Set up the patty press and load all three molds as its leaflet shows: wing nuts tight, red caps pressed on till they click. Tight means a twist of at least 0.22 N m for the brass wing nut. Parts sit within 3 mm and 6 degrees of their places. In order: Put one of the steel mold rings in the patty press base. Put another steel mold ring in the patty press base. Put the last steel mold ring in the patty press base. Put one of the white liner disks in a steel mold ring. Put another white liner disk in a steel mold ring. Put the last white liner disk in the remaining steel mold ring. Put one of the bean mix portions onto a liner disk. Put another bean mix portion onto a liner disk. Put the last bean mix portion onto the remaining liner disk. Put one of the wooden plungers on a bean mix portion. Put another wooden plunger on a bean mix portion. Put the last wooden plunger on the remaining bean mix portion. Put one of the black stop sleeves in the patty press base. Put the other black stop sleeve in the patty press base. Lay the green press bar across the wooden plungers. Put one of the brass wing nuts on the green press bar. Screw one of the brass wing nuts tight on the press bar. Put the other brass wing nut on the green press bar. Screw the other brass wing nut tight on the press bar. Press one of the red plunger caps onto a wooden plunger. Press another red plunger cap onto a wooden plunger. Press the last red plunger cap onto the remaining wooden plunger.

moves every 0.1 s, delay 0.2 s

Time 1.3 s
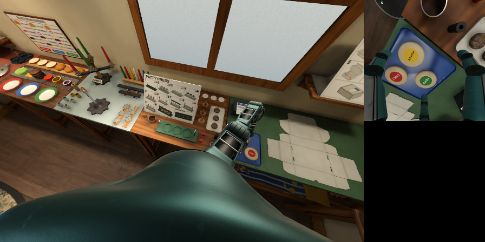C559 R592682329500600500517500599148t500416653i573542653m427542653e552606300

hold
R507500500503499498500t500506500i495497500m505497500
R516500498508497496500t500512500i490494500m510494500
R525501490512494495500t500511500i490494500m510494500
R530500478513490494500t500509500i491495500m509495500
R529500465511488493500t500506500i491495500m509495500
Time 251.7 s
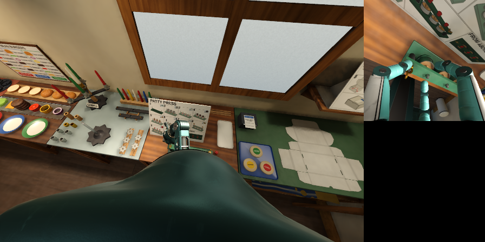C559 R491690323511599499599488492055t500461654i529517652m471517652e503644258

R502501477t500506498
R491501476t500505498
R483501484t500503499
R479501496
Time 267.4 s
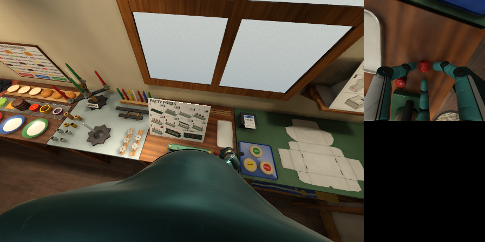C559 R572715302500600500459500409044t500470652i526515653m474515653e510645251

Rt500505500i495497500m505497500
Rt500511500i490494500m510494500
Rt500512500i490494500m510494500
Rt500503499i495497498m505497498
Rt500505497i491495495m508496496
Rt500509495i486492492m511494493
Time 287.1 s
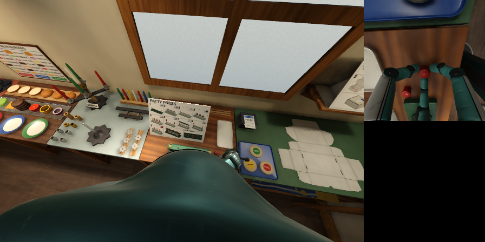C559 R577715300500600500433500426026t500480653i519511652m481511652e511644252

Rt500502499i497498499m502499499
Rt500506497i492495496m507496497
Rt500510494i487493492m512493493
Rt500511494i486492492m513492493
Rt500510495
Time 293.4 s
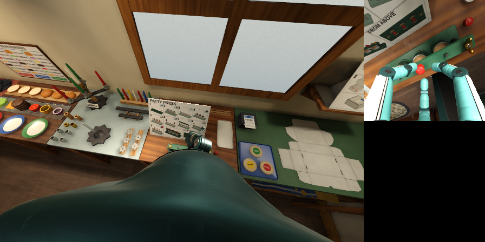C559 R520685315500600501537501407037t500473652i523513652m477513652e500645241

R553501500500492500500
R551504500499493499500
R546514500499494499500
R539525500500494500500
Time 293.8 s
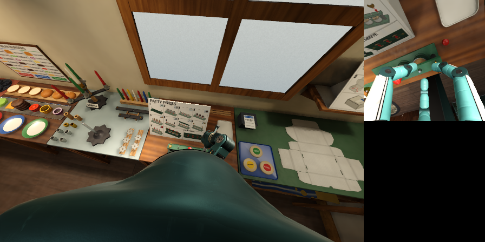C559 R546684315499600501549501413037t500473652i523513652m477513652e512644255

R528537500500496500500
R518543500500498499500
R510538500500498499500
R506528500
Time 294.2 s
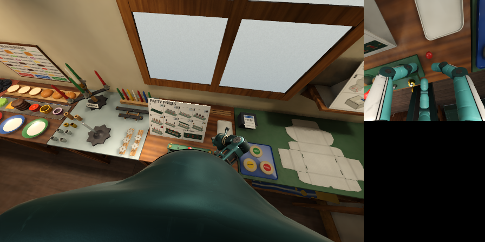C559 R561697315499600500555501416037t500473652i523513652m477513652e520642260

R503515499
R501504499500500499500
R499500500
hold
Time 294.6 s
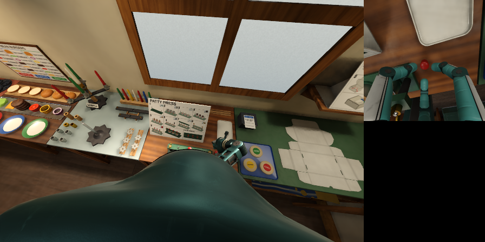C559 R564707315500600500556500417037t500473652i523513652m477513652e521642261

hold
R500500500
hold
hold
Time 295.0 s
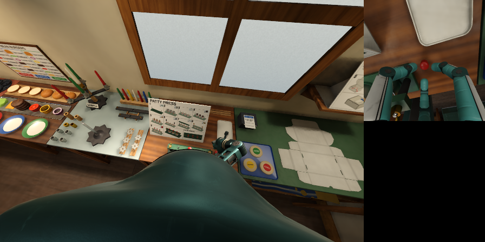C559 R564707315500600500556500417037t500473652i523513652m477513652e521642261

R500505501
R500511501
R500513501
R500513501
R501512500
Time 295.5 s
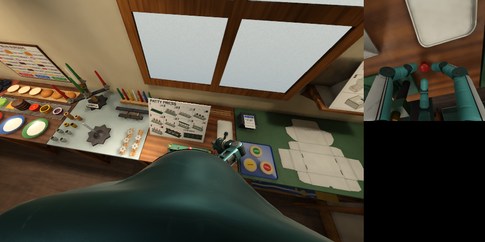C559 R564710315500600500556500417037t500473652i523513652m477513652e522642261

R500509500
R500505500
hold
hold
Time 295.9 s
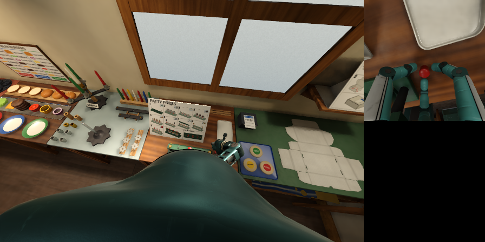C559 R564715315500600500556500417037t500473652i523513652m477513652e523641262

Rt500502500i498499500m501499500
Rt500505500i496498500m503498500
hold
Rt500505500i496498500m503498500
Rt500505500i496498500m503498500
Rt500505500i496498500m503498500
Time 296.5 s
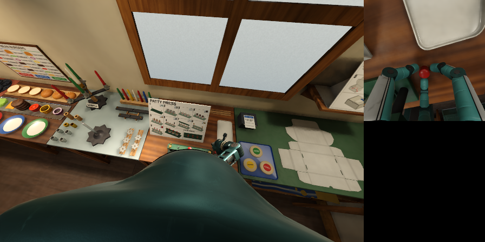C559 R564715315500600500556500417030t500478652i520511652m479512652e523641262

Rt500505500i496498500m503498500
Rt500499500i498499500m501499500
Rt500503498i495497497m504497498
Rt500508496i490494494m510494495
Rt500512495i487492493m513492493
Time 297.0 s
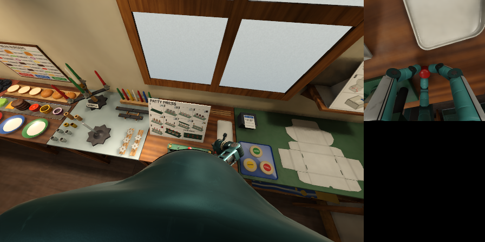C559 R564715315500600500556500417023t500481653i517510653m482511652e523641262

hold
R500498500t500510496
R499487500
R497473500
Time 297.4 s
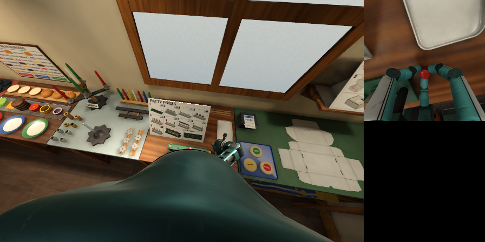C559 R564715315500600500556500417020t500483652i515509652m483510652e522641262

R494461500
R490454500
R486452500
R481454501
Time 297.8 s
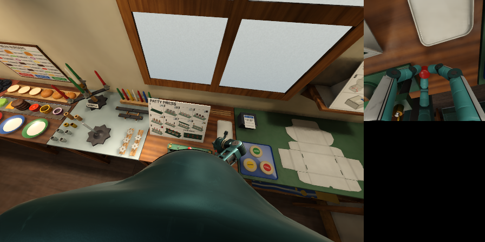C559 R562704315500600500556500417020t500483652i515509652m483510652e520642260

R469465502
R458477502
R451488501
R449495501
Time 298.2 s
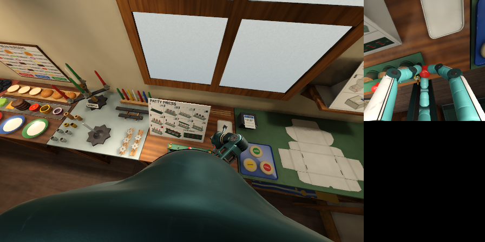C559 R553685316501600500556500417019t500484652i515509652m483510652e515643258

R448498502
R448499502
R449501502
R449502502
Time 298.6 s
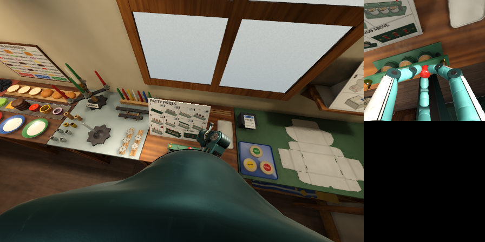C559 R531681316501600500556499417019t500484652i515509652m483510652e506645250

R450502502
R452503502
R460503502
R471502501
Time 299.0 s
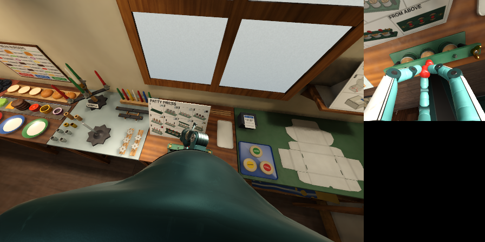C559 R508682317501600499556499417019t500484652i515509652m483510652e502645242

R485501500
R496501500
hold
hold
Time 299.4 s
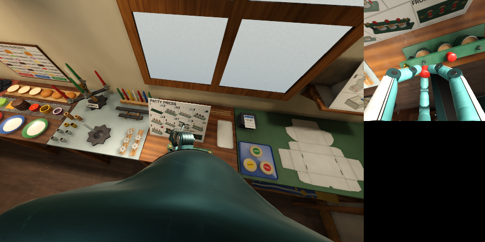C559 R495683318500600500556499417019t500484652i515508652m483510652e503645240

hold
hold
Rt500509495i489495494m512492493
hold
hold
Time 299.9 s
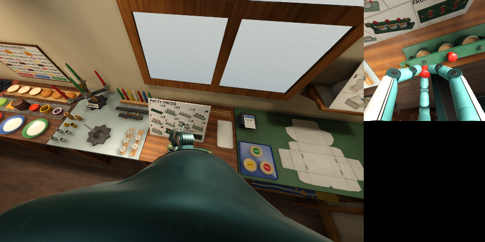C559 R495683318500600500556500417019t500484652i515509652m483510651e503645240

R499505501
R498511502
R499514501
R499513501i489495495m512492494
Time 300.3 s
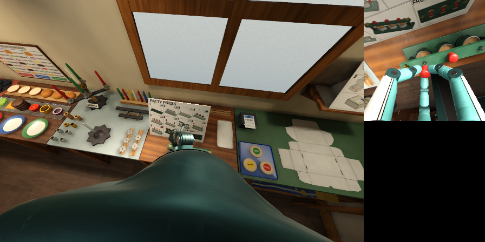C559 R495685318500600500556500417019t500484651i515509651m483510651e503645240

R499512501
R500511500
R500509500
R500507500t500507497i491496496m510493495
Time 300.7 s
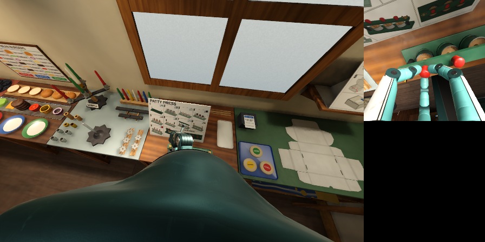C559 R494690318500600500556500417019t500484651i515509651m483510651e503645239

Rt500506497i493497497m508494496
R501503500t500507497i491496496m509494496
Rt500508497i490496496m510493495
Rt500509496i488495495m512492494
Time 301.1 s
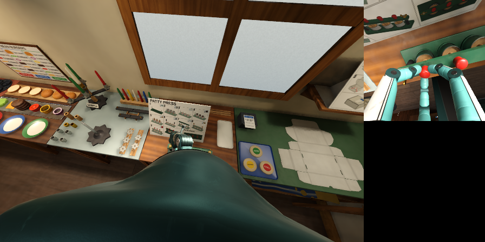C559 R494692319500600500556500417019t500484651i515509651m483510651e503645239

R500501500i488495495m512492494
R500493500i488495495m511492495
R501483500i488495494m512492494
R501477500t500506497i493497496m508494496
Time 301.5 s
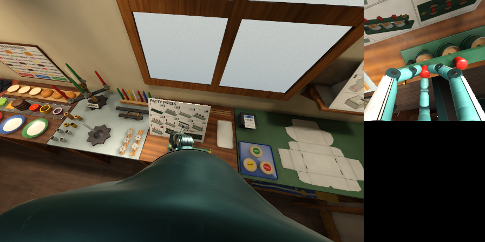C559 R494691318500600500556500417019t500484652i515509652m483510651e503645239

R500479499i493497497m508494496
R500488499i493498497m508494496
Ri492497497m508494496
Ri492497497m508494496
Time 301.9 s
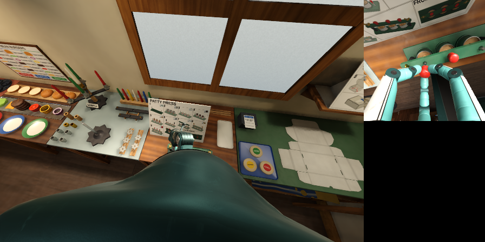C559 R495683318500600500556500417019t500484652i515509652m483510651e503645240

Ri492497497m508494496
Ri492497497m508494496
Ri492497497m508494496
Ri492497497m508494496
Ri492497497m508494496
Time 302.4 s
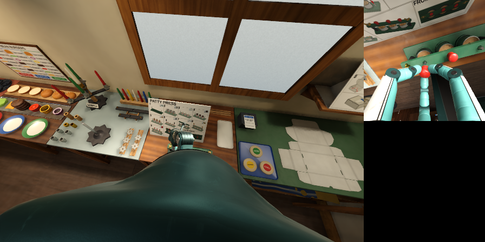C559 R495683318500600500556500417020t500484652i515509652m483510651e503645240

Ri492497496m508494496
Ri492497496m508494496
R500501500i492497496m508494496
R501507501i492498497m508494496
R502513503501500501500i492498497m508494496
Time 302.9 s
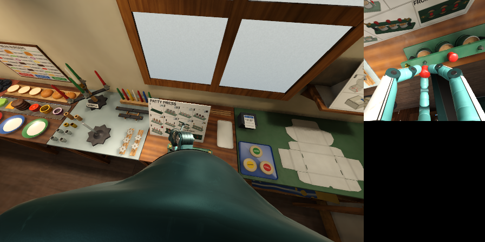C559 R495683318500600500556500417019t500484652i515509652m483510651e503645240

R502516502i492498497m508494496
R501516501i492497497m508494496
R500513500i492497497m508494496
R500510500i492497497m508494496
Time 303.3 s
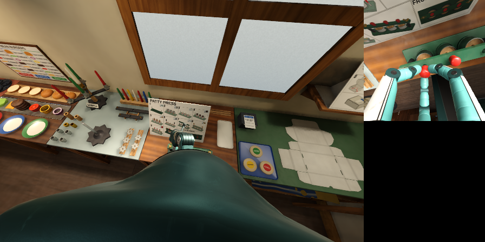C559 R495688319499600501556501417020t500484652i515509652m483510651e503645240

R500509499t499507497i491497496m509494496
R500508499t499508497i489496495m510493496
Rt499509496i488495494m510493495
Rt499507497i488495494m510493495
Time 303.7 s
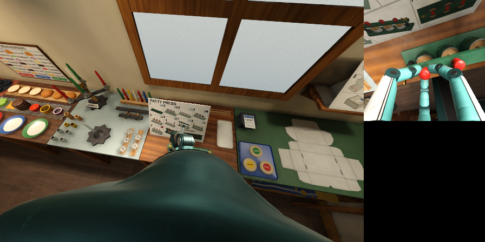C559 R495692319499600501556501417017t500485651i515509652m485509650e503645239

Ri488495494m510493495
Ri488495494m510493495
R500502500i488495494m509493496
R500503500i488495494m509493496
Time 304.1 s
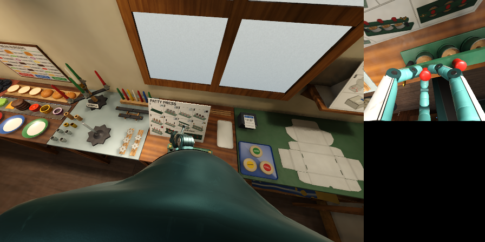C559 R495692319499600501556501417016t500486651i515508651m485509650e503645239

R500503500i488495494m509494496
Ri488495494m509494496
Ri488495494m509494496
R500503500i488495494m509494496
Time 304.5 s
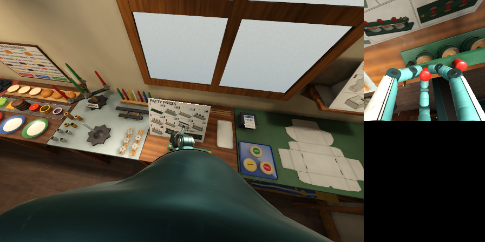C559 R495692319499600501556501417016t500486651i515508651m485509650e503645239

R500500500i488495494m509494496
R500491500i488495494m509494496
R500481500i488495494m509494496
R500475500i488495494m510494495
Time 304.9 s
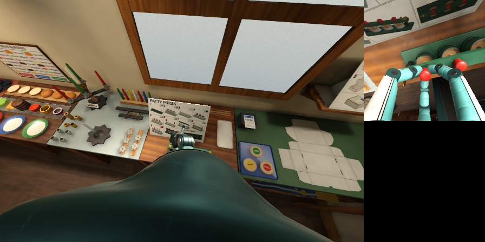C559 R495692319499600501556501417016t500486651i514508651m485509650e503645239

R500478499i488495494
R500488499i488495494
Ri488495494
R500500500i487495494
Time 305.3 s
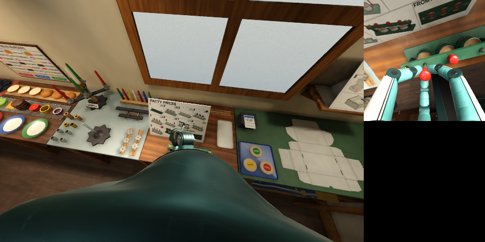C559 R495683319499600501556501417016t500486651i514508651m484509651e503645240

Ri487495494
Ri487495494
Ri487495494
Ri487495494
Ri487495494
Ri487495494
Ri487495494
R500501500i487495494
R500506501i487495494
R500511502i487495494
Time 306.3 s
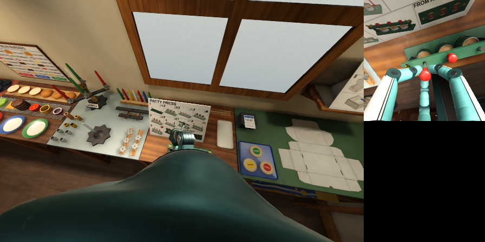C559 R495682319499600501556501417016t500486651i514508651m484509651e503645241

R501513502i487495494
R501513502i487495494
R500512501i487495494
R500511500i487495493
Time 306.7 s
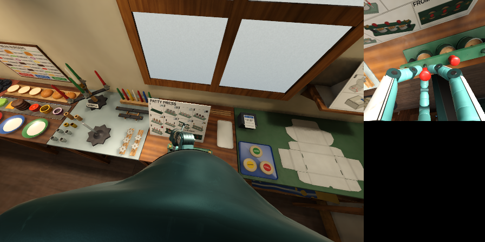C559 R495686319499600501556501417016t500486651i514508651m484509651e503645240

R500509499i487495493
R500507499i487495493
R500504500i487496494
Ri487496494
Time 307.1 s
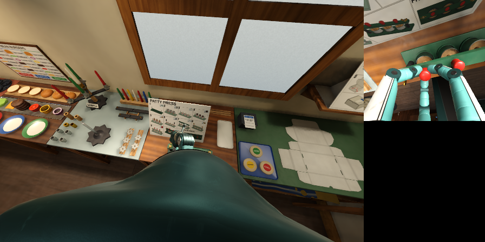C559 R495691319499600501556501417016t500486651i514508651m484509651e503645239

Ri487496494
Ri487496494
R500501500i487496494
R500502500i487496494
R500504500i487496494
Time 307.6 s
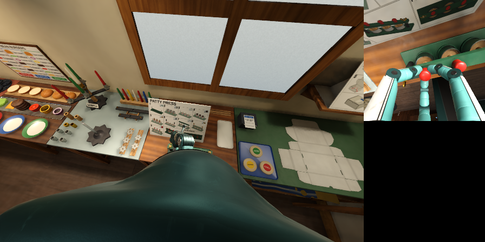C559 R495692320499600501556501417016t500486651i514508651m485509651e503645239

Ri487496493
Ri487496494m510495496
Ri487495494m510495496
Ri487496494m510495496
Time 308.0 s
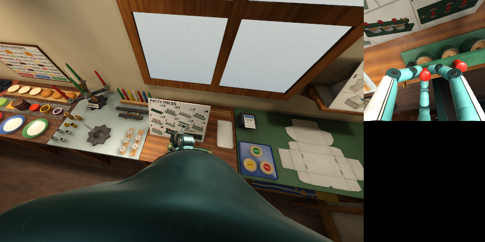C559 R495692320499600501556501417016t500486651i514508651m485509650e503645240

R500500500i487495494m510495496
R500490500t500506497i487495494m510495496
R500480500i487496493m510495495
R500476500i487496494m511495495
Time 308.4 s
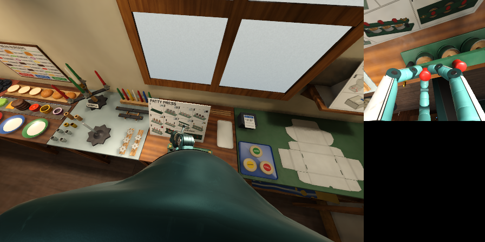C559 R495692320499600501556501417016t500486651i514508651m484509651e503645240

R501479500i487496494m511495495
R501488501i487496494m511495495
R500496501i487496494m511495495
Ri487496494m511495495
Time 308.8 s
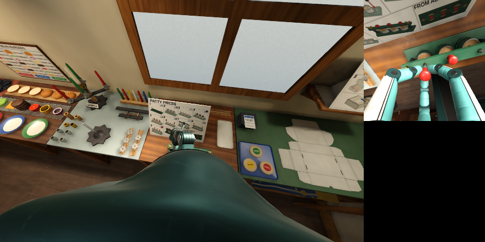C559 R496683320499600501556501417016t500486651i514508651m484509651e503645241

Ri487496494m511495495
Ri487496494m511495495
Ri487496494m511495495
Ri487496494m511495495
Ri487496494m511495495
Ri487496494m511495495
Ri487496494m511495495
R500502500i487496494m511495495
R500507500i487496494m511495495
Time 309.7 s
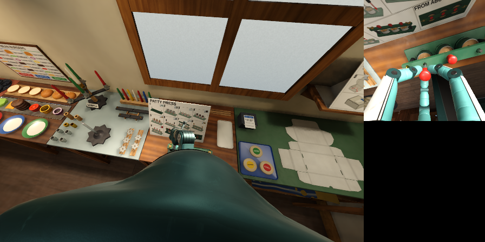C559 R495682320499600501556501417016t500486651i514508651m484509651e503645242

R500512500i487496494m511495495
R500514500i487496494m511495495
R500513500i487496494m511495495
R500512500i487496494m511495495
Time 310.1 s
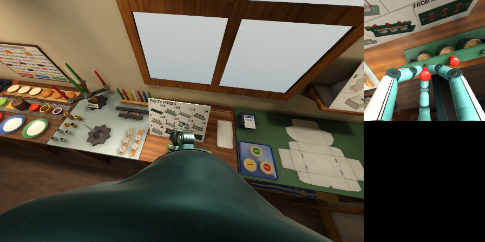C559 R496687320499600501556501417016t500486651i514508651m484509651e503645241

R500511500i487496494m511495495
R500510500i487496494m511495495
R500508500i487496494m511495495
Ri487496494m511495495
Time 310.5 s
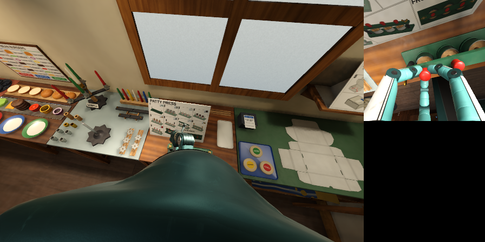C559 R495691320499600501556501417016t500486651i514508651m484509651e503645240

Ri487496494m511495495
Ri487496494m511495495
Ri487496494m511495495
Ri487496494m511495495
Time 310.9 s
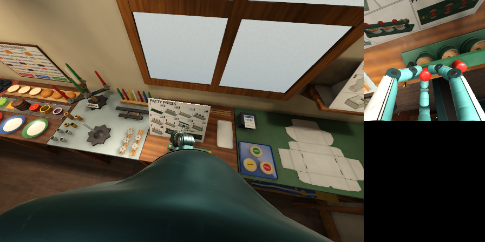C559 R495692320499600501556501417016t500486651i514508651m485509651e503645240

R500503499i487496494m511495495
R500505499t500506498i487496494m511495495
Ri487496494m511496495
Ri486496494m511496496
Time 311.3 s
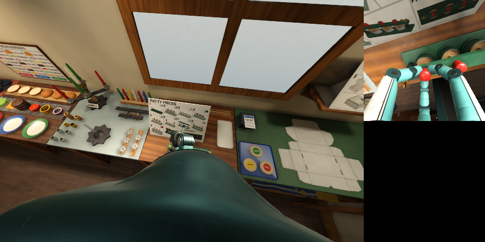C559 R495692320499600501556502417016t500486651i514508651m485509650e503645240

Ri486496493m510496495
Rt500506497i486496494m510496496
R500503500i486496494m511496496
R500497499i486496494m510496496
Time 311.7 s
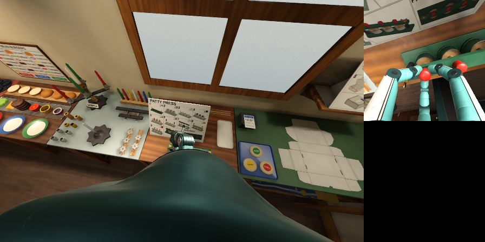C559 R495693320499600501556502417016t500486651i514508651m485509650e503645240

R500493499500499499500i486496494m511496496
R500493500501495500500i487496493m511496495
R500495499502490501500i487496493m512496495
R500496498504486501500i487496493m512496494
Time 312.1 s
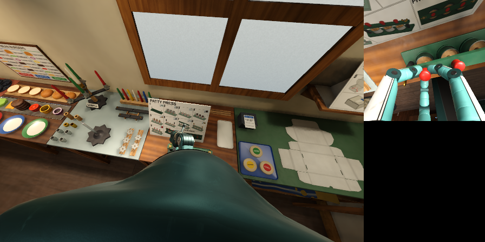C559 R495690320499600501559502419016t500486651i514508651m484509651e503645240

R500496498504483500500i487496494m512496495
R499496498504483500500i487496494m512496495
R499496499504483501500i487496494m512496495
R500496498503482501500i487496494m512496495
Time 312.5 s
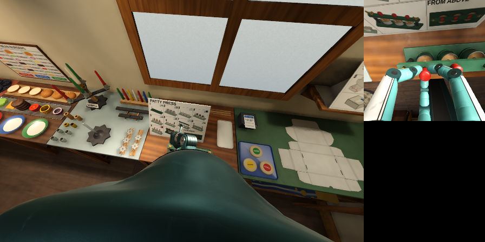C559 R495689319498600506574506433016t500486651i514508651m484509651e502645239

R500496498503482501500i487496494m512496495
R500497498504483501500i487496494m512496494
R500497498504483501500i487496494m512496494
R500496498503483501500i487496494m512496494
